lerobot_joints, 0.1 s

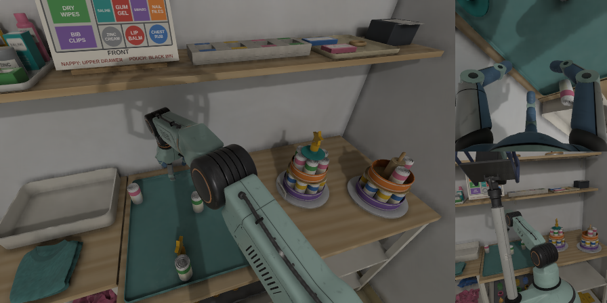R joints -14 58 39 -8 65 -90, 709 148 144, 20 -5 -98, -26 96 -10, 71, tips 0 -44 146, 38 22 146, -37 21 146. Torso joints 287. Base. Camera 52 179 729, 72 -29 -63, -37 -93 0
{"j1.pos": -13.5, "j2.pos": 57.8, "j3.pos": 39.4, "j4.pos": -7.8, "j5.pos": 65.3, "j6.pos": -89.6, "grip.pos": 50, "thumb_x.pos": 0.0, "thumb_y.pos": -43.8, "thumb_z.pos": 146.2, "index_x.pos": 37.8, "index_y.pos": 21.6, "index_z.pos": 146.1, "middle_x.pos": -37.5, "middle_y.pos": 21.4, "middle_z.pos": 146.1, "t1.pos": 286.6, "forward.pos": 0.0, "left.pos": 0.0, "turn_left.pos": 0.0}

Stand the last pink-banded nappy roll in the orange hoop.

{"j1.pos": -13.6, "j2.pos": 57.9, "j3.pos": 39.3, "j4.pos": -7.8, "j5.pos": 65.3, "j6.pos": -89.5, "grip.pos": 50, "thumb_x.pos": 0.0, "thumb_y.pos": -44.8, "thumb_z.pos": 146.2, "index_x.pos": 38.5, "index_y.pos": 22.0, "index_z.pos": 145.9, "middle_x.pos": -38.4, "middle_y.pos": 21.9, "middle_z.pos": 146.0, "t1.pos": 286.6, "forward.pos": 2.4, "left.pos": 32.7, "turn_left.pos": 0.0}
